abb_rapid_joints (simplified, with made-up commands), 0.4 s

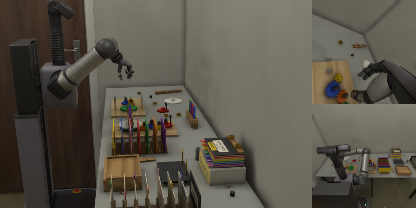R joints 130 16 81 114 91 64 -106, 379 145 170, 0 0 -100, 87 49 0, 35, tips 13 16 105, 20 63 105, 6 63 105, -8 34 56. Torso joints 600. Base. Camera 302 -1880 655, 12 95 -30, 99 -12 -1
MoveAbsJ [130.1,15.5,81.3,113.8,90.8,63.8,-106.1], v10, fine, tool0;
g_MoveTo 34.8;
Set_thumb [12.5,15.8,104.6];
Set_index [19.6,63.0,105.2];
Set_middle [5.5,63.3,105.4];
Set_ring [-8.5,34.0,55.7];
Set_torso [600.3];
Set_base [0.0,0.0,0.0];

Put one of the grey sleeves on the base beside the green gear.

MoveAbsJ [130.0,15.7,81.3,113.9,90.8,63.8,-106.1], v200, fine, tool0;
Set_thumb [12.7,15.6,104.6];
Set_index [19.6,63.1,105.2];
Set_ring [-8.4,34.2,55.8];
Set_base [-2.1,-59.5,0.1];
